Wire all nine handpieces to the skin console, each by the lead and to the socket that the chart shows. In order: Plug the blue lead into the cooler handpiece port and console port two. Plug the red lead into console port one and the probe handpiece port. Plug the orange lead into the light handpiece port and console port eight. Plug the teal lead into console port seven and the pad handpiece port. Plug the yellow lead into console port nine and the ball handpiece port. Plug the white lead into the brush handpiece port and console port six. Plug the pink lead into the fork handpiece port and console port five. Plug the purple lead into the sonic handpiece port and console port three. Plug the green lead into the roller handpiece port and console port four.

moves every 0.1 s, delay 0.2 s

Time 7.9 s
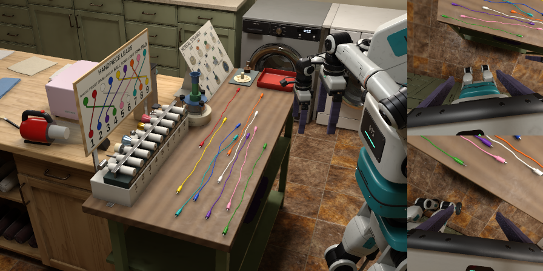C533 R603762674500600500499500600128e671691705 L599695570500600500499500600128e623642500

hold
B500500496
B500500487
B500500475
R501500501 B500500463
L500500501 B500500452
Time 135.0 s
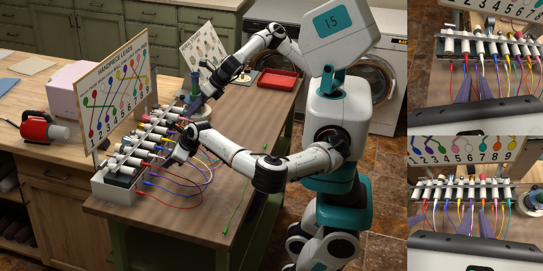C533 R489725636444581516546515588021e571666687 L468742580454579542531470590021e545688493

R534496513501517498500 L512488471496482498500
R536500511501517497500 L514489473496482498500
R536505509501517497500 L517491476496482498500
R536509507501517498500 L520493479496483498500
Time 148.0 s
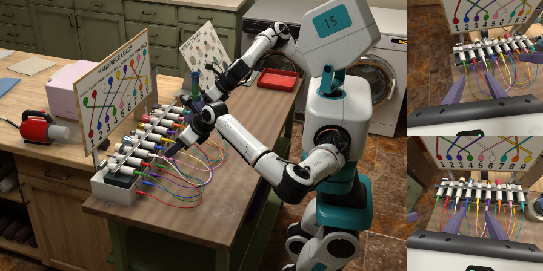C533 R488716614436576513535514593060e570659669 L475716563450576542551486585060e558688482

done
